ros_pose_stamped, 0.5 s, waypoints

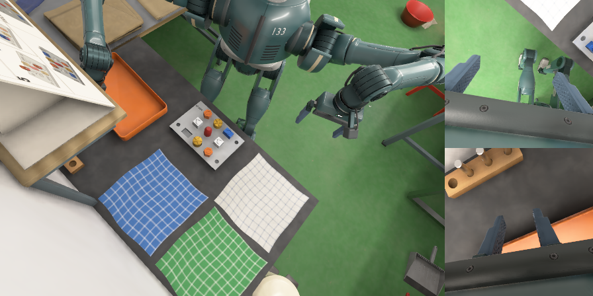R 516 -440 86, 39 -31 -87, -62 -78 0, 42. L 356 270 237, 0 0 -100, 0 -100 0, 110. Base. Camera 769 12 800, -39 2 -92, -33 93 16
right_pose: {position: {x: 0.5161, y: -0.4404, z: 0.0856}, orientation: {x: 0.912, y: -0.318, z: 0.244, w: 0.085}}
right_gripper: {position: 0.0419}
left_pose: {position: {x: 0.3562, y: 0.2696, z: 0.2374}, orientation: {x: 1.000, y: 0.000, z: 0.000, w: 0.001}}
left_gripper: {position: 0.1100}
base: {forward: 0.0000, left: 0.0000, turn_left: 0.000}

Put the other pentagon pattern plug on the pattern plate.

right_pose: {position: {x: 0.5574, y: -0.5574, z: 0.0702}, orientation: {x: 0.899, y: -0.354, z: 0.238, w: 0.097}}
left_pose: {position: {x: 0.3563, y: 0.2697, z: 0.2372}, orientation: {x: 1.000, y: 0.000, z: 0.000, w: 0.000}}
